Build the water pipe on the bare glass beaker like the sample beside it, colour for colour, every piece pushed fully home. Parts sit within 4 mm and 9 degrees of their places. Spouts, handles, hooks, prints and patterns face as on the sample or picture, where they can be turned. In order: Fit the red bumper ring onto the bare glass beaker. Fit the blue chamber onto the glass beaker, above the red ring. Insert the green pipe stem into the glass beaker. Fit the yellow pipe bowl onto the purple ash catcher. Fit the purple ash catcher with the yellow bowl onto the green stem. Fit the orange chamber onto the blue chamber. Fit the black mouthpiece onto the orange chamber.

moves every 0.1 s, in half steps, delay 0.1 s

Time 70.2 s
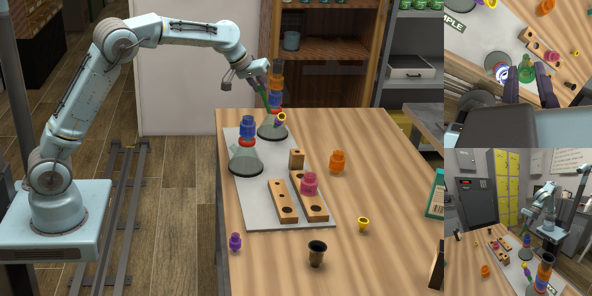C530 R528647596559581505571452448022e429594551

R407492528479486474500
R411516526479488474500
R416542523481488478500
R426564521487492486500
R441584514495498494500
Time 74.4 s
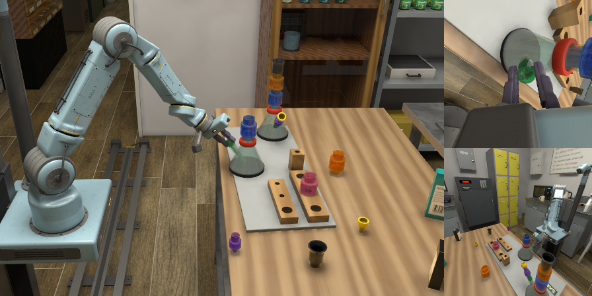C530 R510699596574567500563430467022e430600568

R502502499
R500500500
R496500502
R493502503
hold
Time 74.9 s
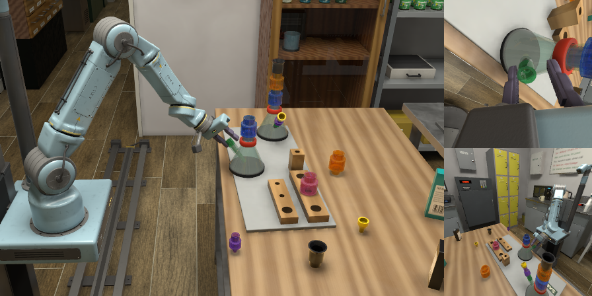C530 R510699596574567499563430467039e430600568

hold
hold
R485488500
R469474499
R463460491
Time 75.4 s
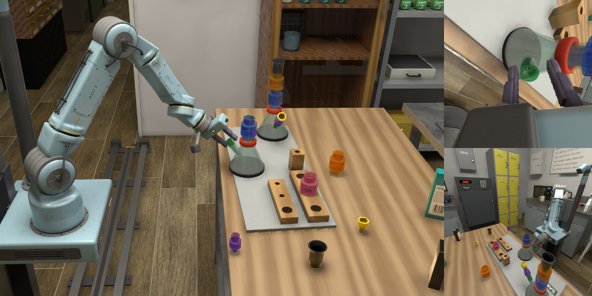C530 R507698596574567499563430467039e427598567

R469456477496498502507
R487454453488494503500
R504456432480488505500
R523466421474484505500
R538476421471484505500
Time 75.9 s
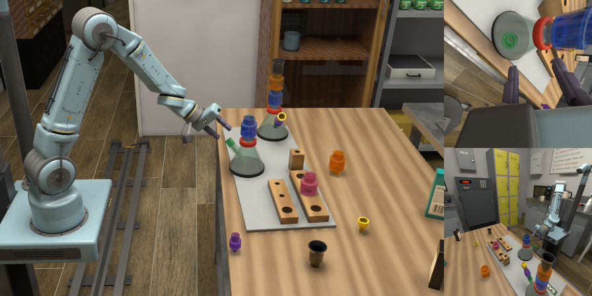C530 R503685585573568497566428478046e418591557

R553486420468482506500
R560494421468482506500
R564500429469482505500
R566504432468482506500
R570506432468482506500
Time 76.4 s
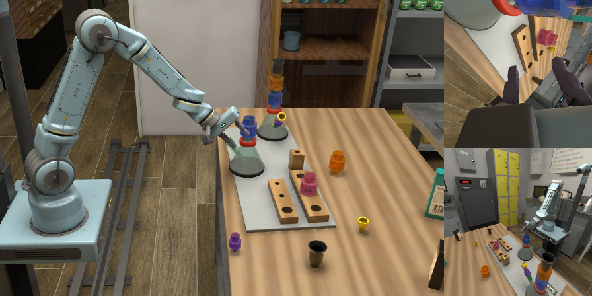C530 R518683564570570489571431511046e425593553

R572510436468482506500
R573512438468482506500
R573514440469482505500
R576516440469482505500
R577516442468482506500
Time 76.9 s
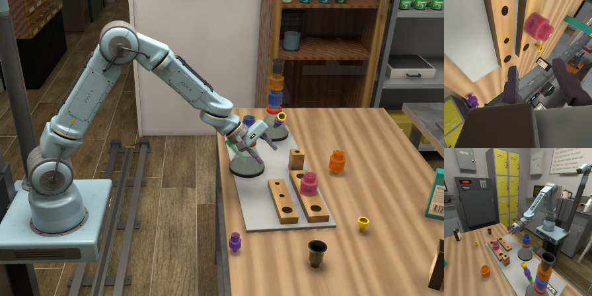C530 R538687546569570479571443542046e441601550

R576518445468482506500
R577518447468480506500
R578520449470482507500
R579520448469482505500
R579524448468480506500
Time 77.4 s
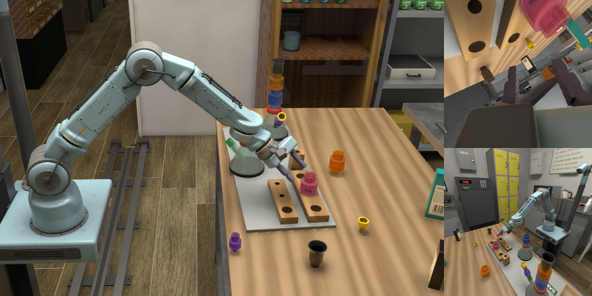C530 R560692531568567470564464568046e458614542

R578522450468480506500
R579524452469482505500
R580526454469482505500
R583526455471482505500
R581526456475486503500
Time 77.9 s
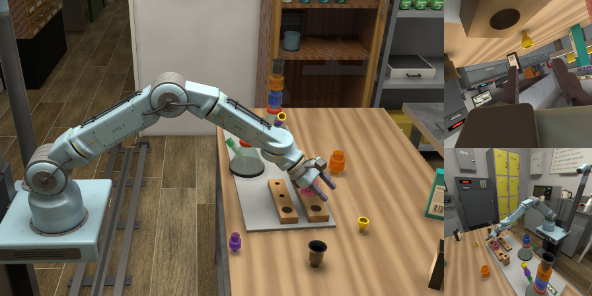C530 R581699517570561463552491585046e473634534

R565526465484490503500
R545522479
R522510490497498499500
hold
hold
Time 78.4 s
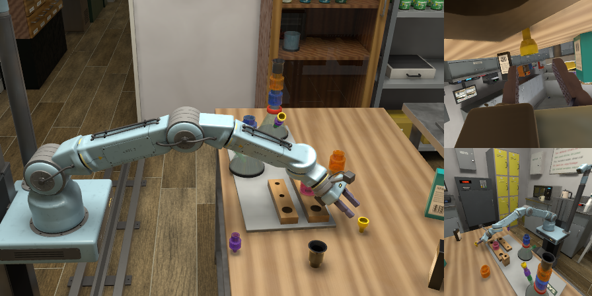C530 R594705510571559461547501588046e480649529

hold
R507506497
R515510493
R525520488
R531524486502500499500
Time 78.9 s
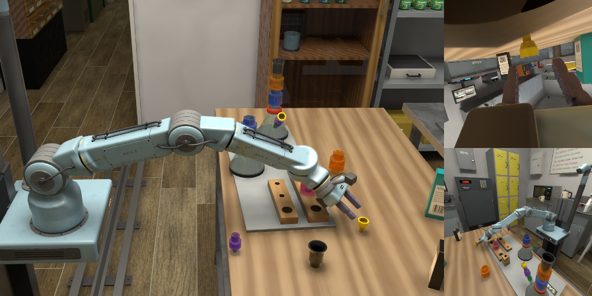C530 R596706509571559461547501588046e482656527

R528522489
R519514493500500500460
R511508499500500500460
R504504500500500500460
R501500502499500498464
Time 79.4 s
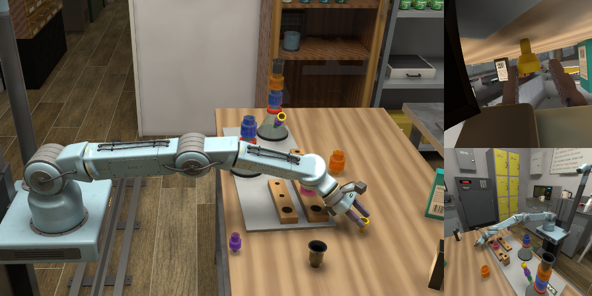C530 R602710507571559462547500588030e484668527

hold
R500500500500500500500
hold
hold
hold
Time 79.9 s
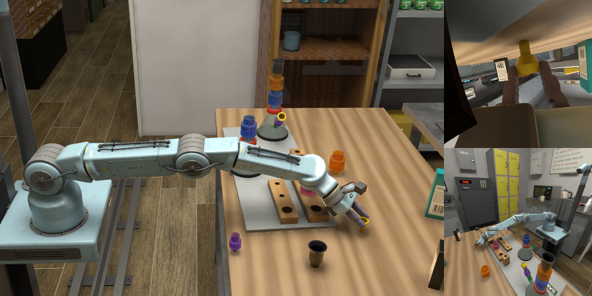C530 R602710507571558462547500588028e484668527

R497482499
R491462500500502500500
R471446496500510500500
R451446490501520502500
R431448484501528502500
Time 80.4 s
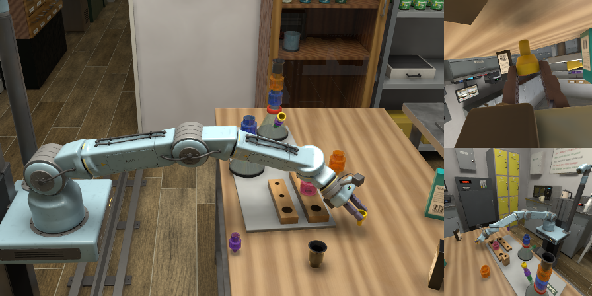C530 R596700506568559456554500584028e481653528

R418460481500536500500
R411474479500538500500
R408482479501538502500
R406490478501538502500
R406496482501538502500e469450523
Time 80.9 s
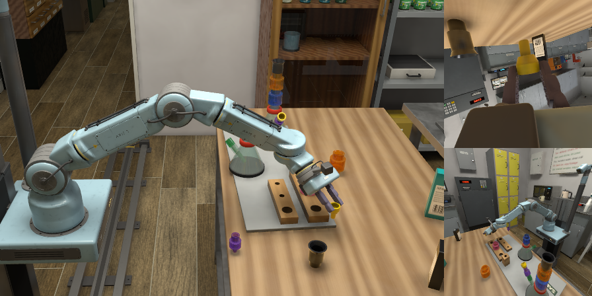C530 R572693500550559437579499562028e471631536

R406500482499540503500e472458520
R405502480498540501500
R405504480500538500500
R406504482501538502500
R406504482501538502500
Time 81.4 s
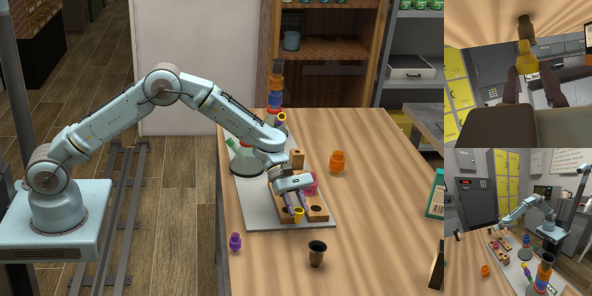C530 R546693495525559423595499530028e464620541

R407504484501538502500
R407502484501538502500
R407504484501538502500
R407502486501534502500
R409498485500532500500
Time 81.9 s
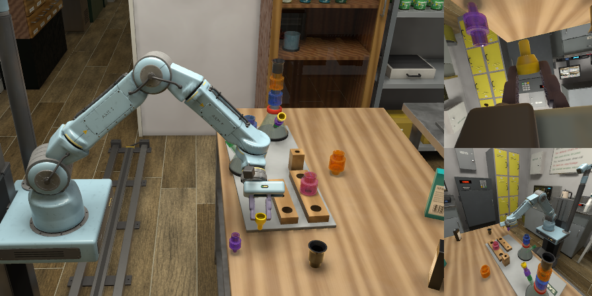C530 R520693490497560420600500496028e457613543

R431502488500522500500
R457506493501510502500
R481506498501504502500
hold
R500502500
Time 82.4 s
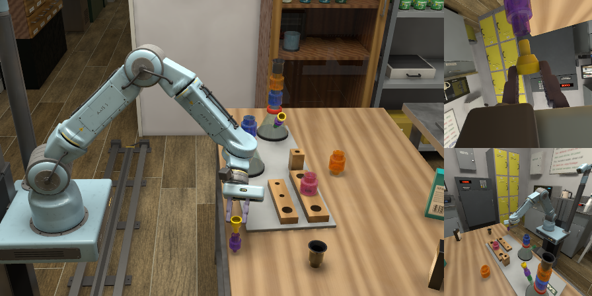C530 R509694488488560421599500485028e454610542

hold
hold
R500504500
R500508500497500499500
R502514499
R500516500
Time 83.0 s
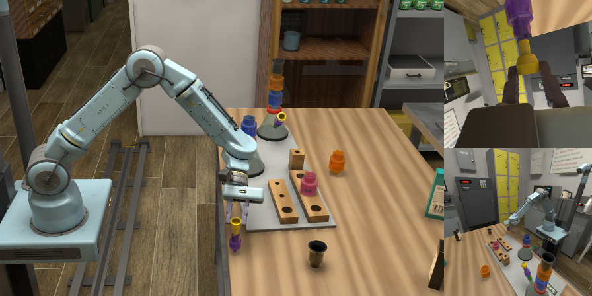C530 R509695488489559420599499485028e455611543

R499518498
R499518498
R500520500
R500522500
R500522500
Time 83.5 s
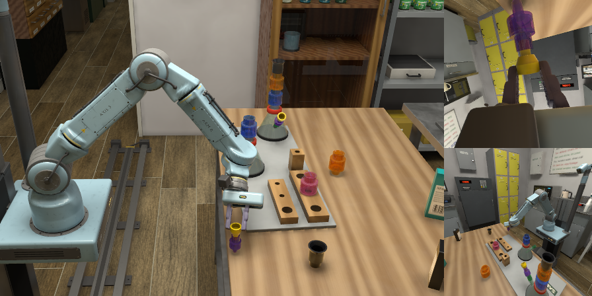C530 R509700488489559420599499485028e457613543

R497522499
R497518499
hold
hold
R500512500
R500506500502500504517
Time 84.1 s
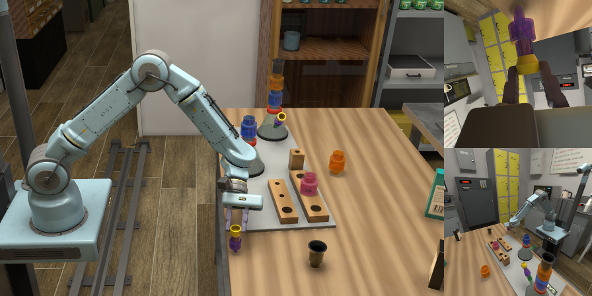C530 R509700488489558419599498485028e458614543

R500502500
hold
R496496500503500501500
R492496502
hold
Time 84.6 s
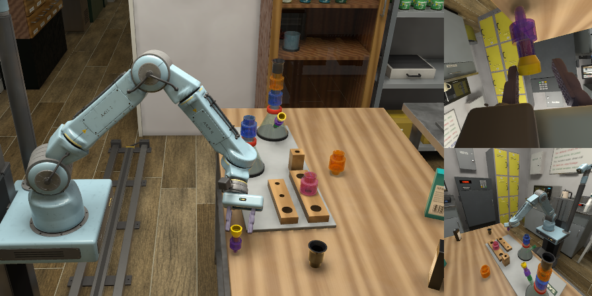C530 R509700488488559420599500485045e457613543

hold
hold
R502488514
R503478530
R503476536504510494500
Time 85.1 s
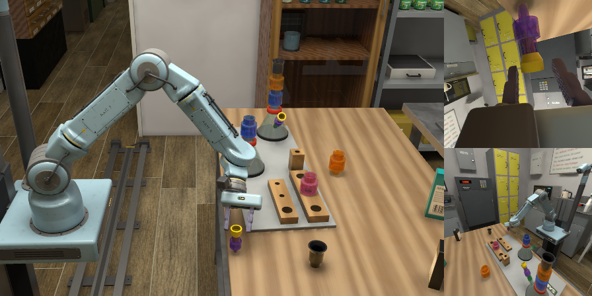C530 R508698490488559420599500485045e456612544

R503482530508520488500
R501490517508528485500
R501494511510532484500
R502498508512532483500
R501498506511532482500
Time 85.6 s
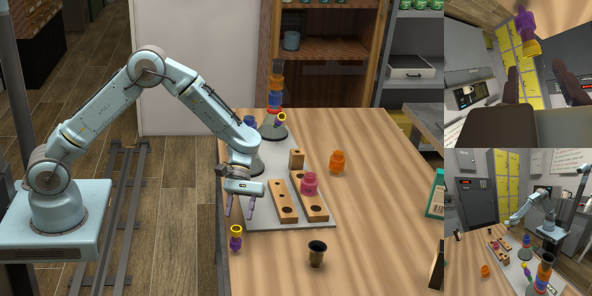C530 R509695496479567429592489463045e455611543

R503498505511532482500
R506498504512530483500
R505498502512530483500
R504500498511532482500
R505500497511532482500
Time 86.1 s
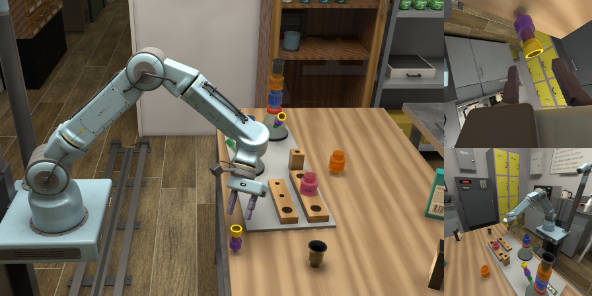C530 R510694497473578444575480436045e456611538

R505500497512532483500
R505500497512532483500
R505500496511532482500
R503500497509530482500
R503500497511532482500
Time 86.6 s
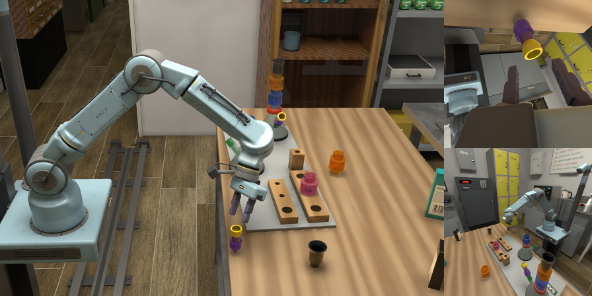C530 R511694496472588461548478415045e455610532

R503500497512532483500
R502500495512532483500
R505498496511532482500
R505498496511532482500
R503498497511530482500
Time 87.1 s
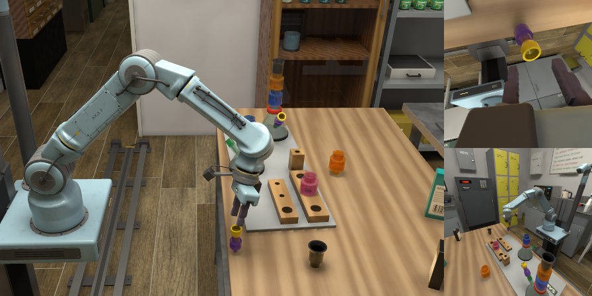C530 R512694495479595479516482403045e453608527

R503496497512532483500
R505496497512532483500
R507498497509530482500
R507498497509530482500
R507498497510530484500
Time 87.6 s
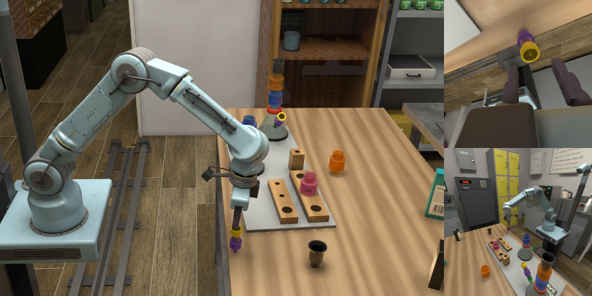C530 R513694494491599493485492402045e449605523

R505502497509524487500
R504506498507516490500
hold
hold
hold
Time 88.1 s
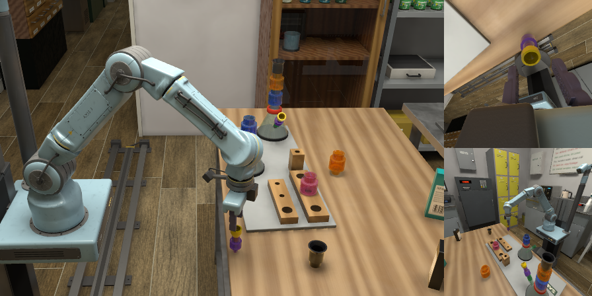C530 R514694493500600500469500405045e448605521

R500518500
R500538500
R500562500
R499578498
R498570496498500501500
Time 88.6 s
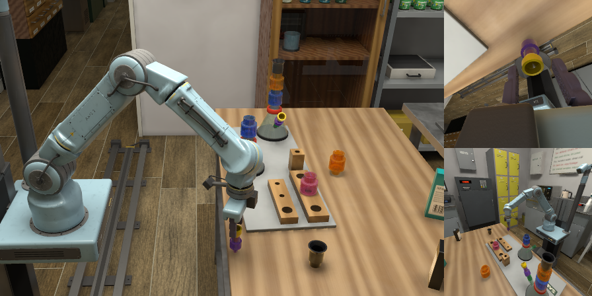C530 R514704493500600500469500405045e453609520

R497548495498500501460
R498522496500500500460
R498508496500500500460
R499500498500500500469
R500500500
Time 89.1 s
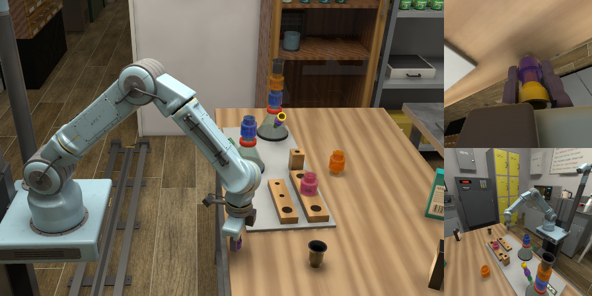C530 R514713492499600499469499405031e455612519

hold
hold
hold
hold
R500478500
R500454504500502500500
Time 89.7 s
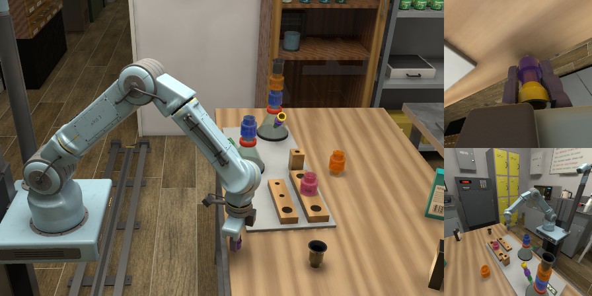C530 R514713492499600499469499405030e455611519

R502426514502508495500
R507410530502514490500
R510410550503522488500
R514420568506530484500
R516436581506532484500
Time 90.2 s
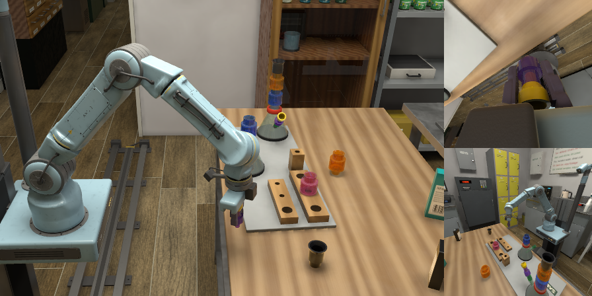C530 R516691501507600501456504410030e443601527

R516444587505532482500
R515448594505532482500
R511450596507532481500
R511454596507532481500
R511456596505532482500
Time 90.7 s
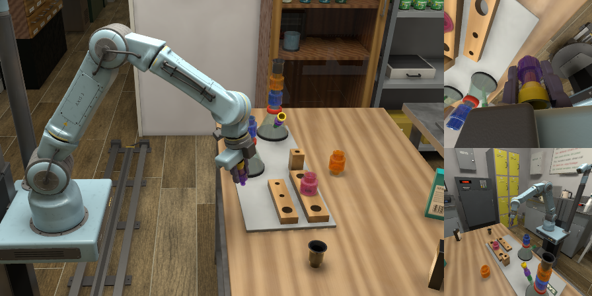C530 R520676526525597501433518428030e432594539

R510458597505532482500
R508456598505532482500
R504460595506532484500
R503460598507532481500
R501462597505532482500
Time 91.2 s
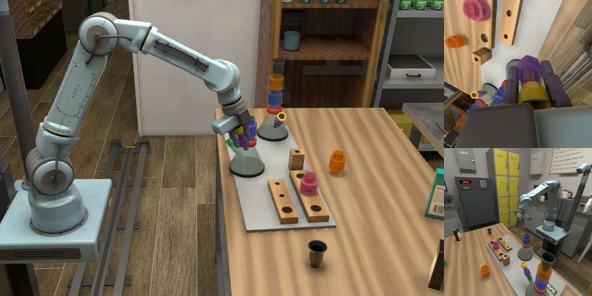C530 R522665553541591496419534452030e423592553

R499464598505532482500
R497468598505532482500
R491472599505532482500
R484484598505532482500
R479496598507532481500
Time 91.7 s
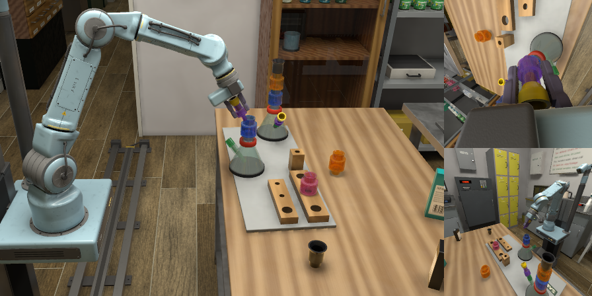C530 R521656580553583486416550479030e416594571

R472516588505532482500
R468536568504530485500
R461562549506530484500
R459582530505530482500
R463592511504526485500
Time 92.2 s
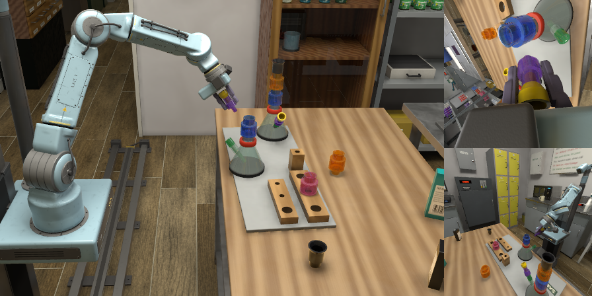C530 R512665599561575473423564506030e406604592

R468592497504522489500
R480572490504514494500
R490552489
R498526492
R498508496500500500500
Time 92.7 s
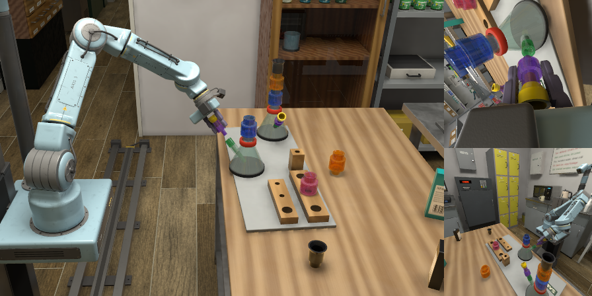C530 R506684598562571467430569517030e403612602

hold
hold
R506502499
R511504499499500498500
R512508497
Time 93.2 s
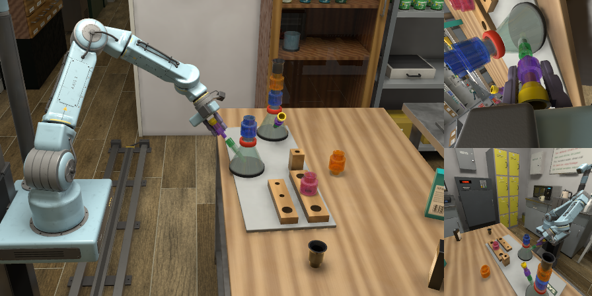C530 R507685598562571467430569517030e403613603

R511510495
R512512492
R510512493
R505508496
hold
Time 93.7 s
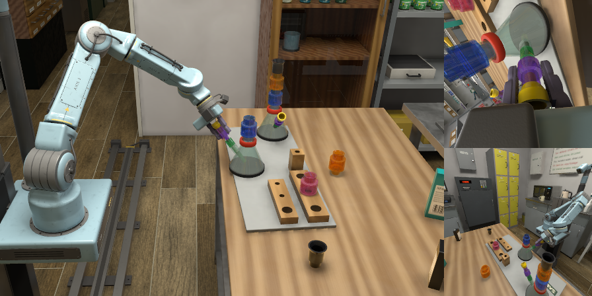C530 R510688597563570467431570517030e406614604

hold
hold
R505506497
R509508496
R509512496
R505512496
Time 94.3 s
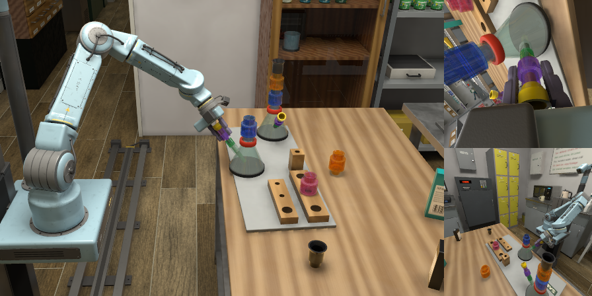C530 R511689596563570466431570517030e407615604

hold
hold
R504504498
R504502498
R504500500
R504500498500500500515
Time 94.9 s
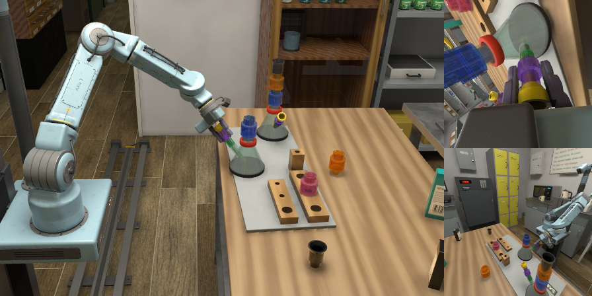C530 R511690596563570467431570517030e408615604

R502500499
hold
hold
hold
R503496501
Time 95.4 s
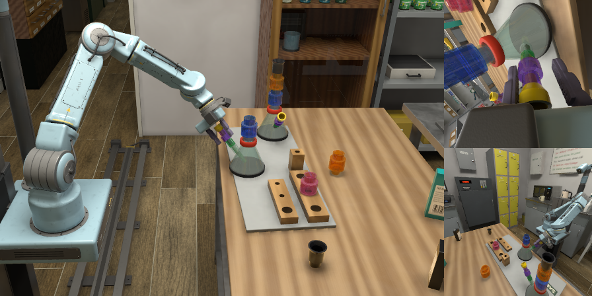C530 R511690595563570466431570517046e408615604

R504494500
hold
R502498499
hold
hold
R485486507
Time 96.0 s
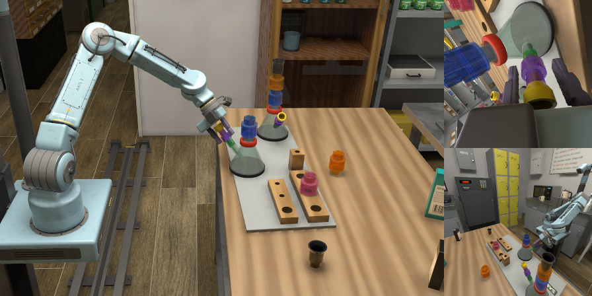C530 R512689595563570467431570517046e408615604

R472470515
R457452522
R456444525
R472444520503502501500
R496448511506502499508
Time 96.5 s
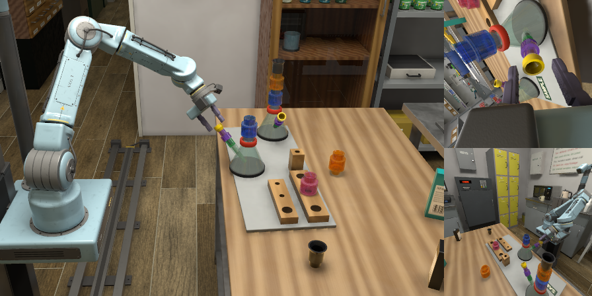C530 R503676601563571467431570518046e398609600

R528442503514504498500
R555436499524506495500
R575442491532508492500
R582458486533508491500
R588474486536508492500
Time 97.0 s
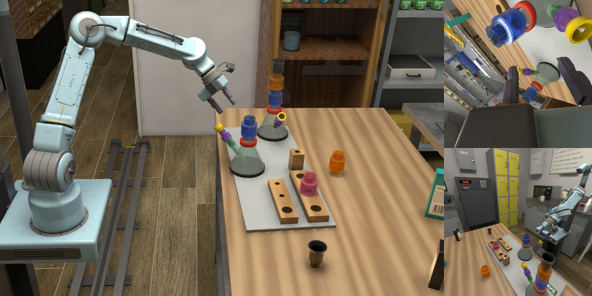C530 R518661600565574480436567538054e408604591

R593488481536508492500
R594500479536506492500
R591508478534506493500
R592516475536508492500
R591524478536508492500
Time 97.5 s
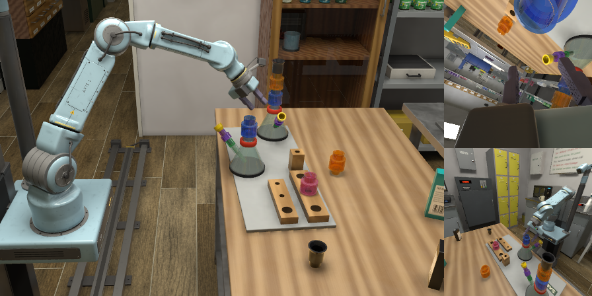C530 R543661594569573499444554563054e429606581

R588530477536508492500
R588536475536508492500e581528442
R585540474535508490500e581530436
R581544476535508490500e579536437
R578548479536506492500
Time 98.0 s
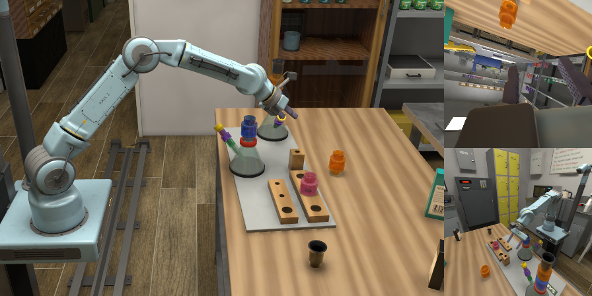C530 R566671587575564516453534582054e450614566

R578554477536506492500
R577556475536508492500
R573558477536508492500
R570562476532508492500
R567564473530506493500
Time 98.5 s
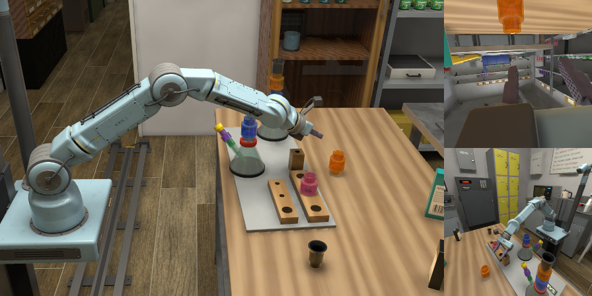C530 R586685581581552529461508592054e470631547

R552556483520504495500
R536542488510502498500
R518524501
hold
hold
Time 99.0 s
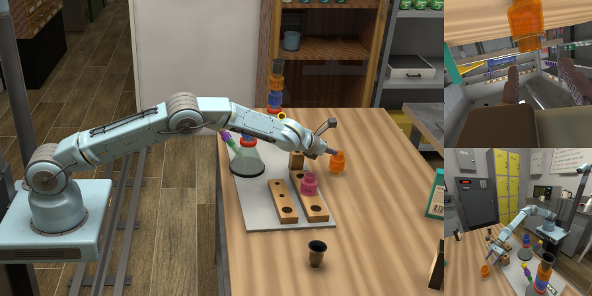C530 R594694578582547532463500593054e478644541

hold
hold
hold
R507506501
R517514503
R528522509
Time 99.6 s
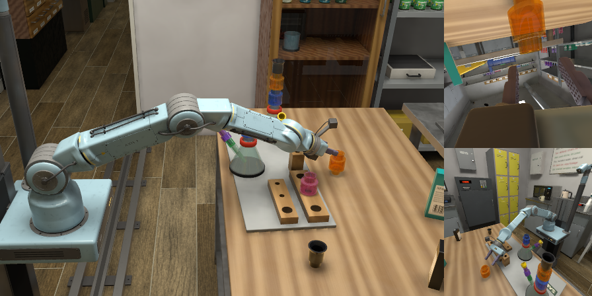C530 R596696579582547532463501593054e478647543

R535522513500502500500
R529520515
R518512516500500500460
R510504508500500500460
R504502505500500500460
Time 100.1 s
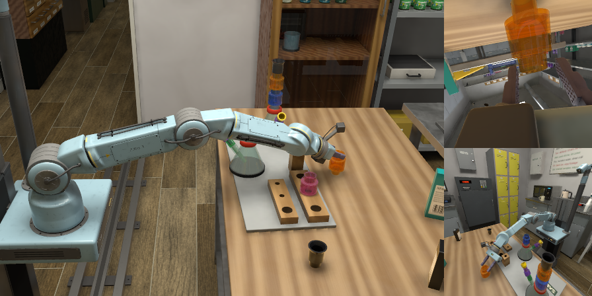C530 R602700582582547532463500593039e481661551

R500502500500500500461
hold
hold
hold
hold
